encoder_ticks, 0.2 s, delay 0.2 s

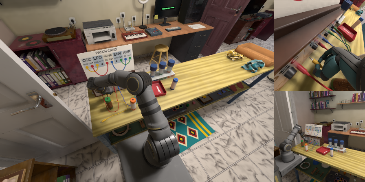R joints 2 49 42 84 -61 68 153, 547 167 47, 26 30 -92, 5 -95 -29, 2, tips 15 29 90, 15 48 92, 6 38 52. Torso joints 523. Base. Camera 11 131 670, 59 -24 -77, -37 -93 0
2070,2606,2522,3002,1356,2826,3787,2,15,29,90,15,48,92,6,38,52,523,0,0,2048

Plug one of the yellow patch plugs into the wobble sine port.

2067,2610,2520,2998,1355,2825,3782,0,16,35,87,16,41,89,6,38,52,523,0,0,2048
